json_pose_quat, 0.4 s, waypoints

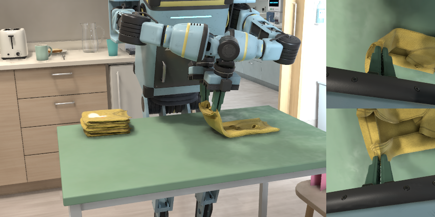R 473 -31 110, -20 -11 -98, -1 99 -10, 4. L 364 -28 109, 22 -9 -97, 1 100 -9, 2. Base. Camera 1698 -567 469, -93 26 -26, 28 96 -2
{"right": {"position": [0.473, -0.031, 0.110], "rotation": [0.099, 0.001, -0.994, 0.053], "gripper": 0.004}, "left": {"position": [0.364, -0.028, 0.109], "rotation": [0.109, 0.002, 0.993, -0.047], "gripper": 0.002}, "base": [0.000, 0.000, 0.000]}

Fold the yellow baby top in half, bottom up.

{"right": {"position": [0.475, 0.010, 0.130], "rotation": [0.100, 0.001, -0.993, 0.055], "gripper": 0.006}, "left": {"position": [0.365, 0.013, 0.129], "rotation": [0.107, 0.002, 0.993, -0.048], "gripper": 0.000}, "base": [-0.001, 0.000, 0.000]}
